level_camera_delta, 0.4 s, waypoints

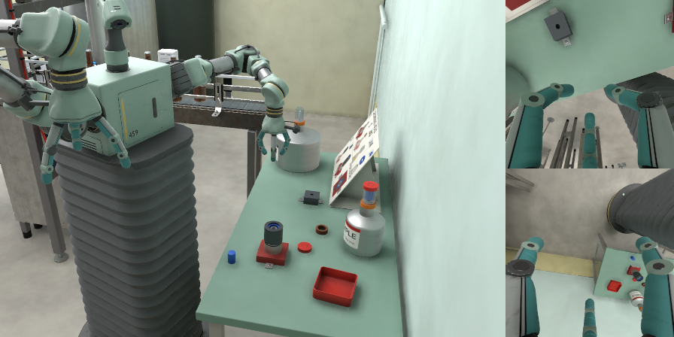R -324 397 794, 0 100 0, 54 0 84, 142, tips 0 -82 147, 71 41 147, -71 41 147. L 84 713 1495, 1 100 0, -5 1 -100, 54, tips 0 35 146, 30 -18 146, -31 -18 146. Base. Camera 1680, 1 46 89, 100 -1 0

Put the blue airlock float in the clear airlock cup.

R500500499500500500500 L442549347499500501499t500499500i500500500m500500500 B500500500
